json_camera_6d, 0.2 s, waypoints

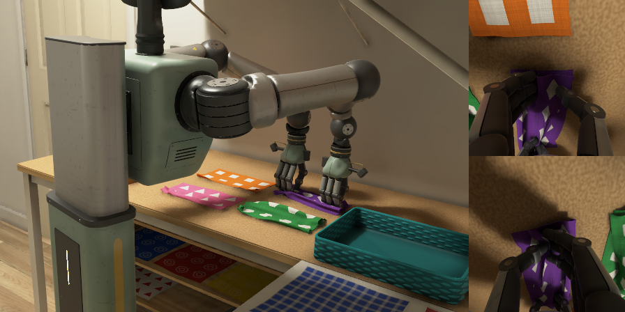R 302 140 1598, -6 97 25, -70 14 -70, 0, tips 0 -7 142, 23 3 144, 0 10 146, -23 4 144. L 188 100 1722, -6 96 26, 70 -15 70, 30, tips 0 24 144, 23 -27 146, 0 -25 146, -23 -26 147. Base. Camera 1373, 3 -96 -28
{"right": {"position": [0.302, 0.140, 1.598], "rotation": [0.713, 0.217, -0.667, -0.699, 0.144, -0.700], "gripper": 0.000, "thumb": [0.000, -0.007, 0.142], "index": [0.023, 0.003, 0.144], "middle": [0.000, 0.010, 0.146], "ring": [-0.023, 0.004, 0.144]}, "left": {"position": [0.188, 0.100, 1.722], "rotation": [-0.711, -0.222, 0.668, 0.701, -0.148, 0.697], "gripper": 0.030, "thumb": [0.000, 0.024, 0.144], "index": [0.023, -0.027, 0.146], "middle": [0.000, -0.025, 0.146], "ring": [-0.023, -0.026, 0.147]}, "base": [0.000, 0.000, 0.000]}

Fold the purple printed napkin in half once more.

{"right": {"position": [0.303, 0.141, 1.598], "rotation": [0.712, 0.215, -0.669, -0.701, 0.153, -0.697], "gripper": 0.000, "thumb": [0.000, -0.001, 0.140], "index": [0.023, 0.003, 0.144], "middle": [0.000, 0.003, 0.144], "ring": [-0.023, 0.004, 0.145]}, "left": {"position": [0.188, 0.100, 1.722], "rotation": [-0.712, -0.220, 0.667, 0.700, -0.156, 0.697], "gripper": 0.031, "thumb": [0.000, 0.025, 0.145], "index": [0.023, -0.027, 0.146], "middle": [0.000, -0.025, 0.146], "ring": [-0.023, -0.027, 0.146]}, "base": [0.000, 0.000, -0.001]}
